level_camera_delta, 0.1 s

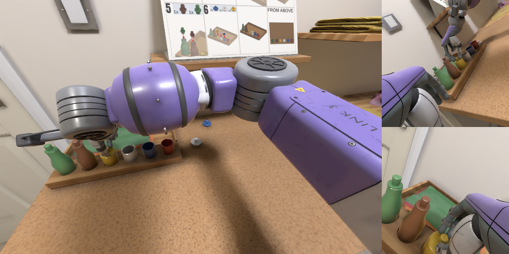R -249 285 281, -15 99 6, -43 -12 90, 16, tips 16 33 123, 23 64 125, 5 64 124, -10 43 56. L -455 272 69, 16 94 30, -44 34 -83, 51, tips 15 -14 124, 21 -80 125, 4 -80 125, -13 -81 122. Base. Head -17 36. Camera 370, 0 59 81, 100 0 0

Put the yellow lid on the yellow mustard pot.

R500498500500500500502t500499500i500500500m500500500r500500500 L500500500500500500499t500500500i500501500m500501500r500501500
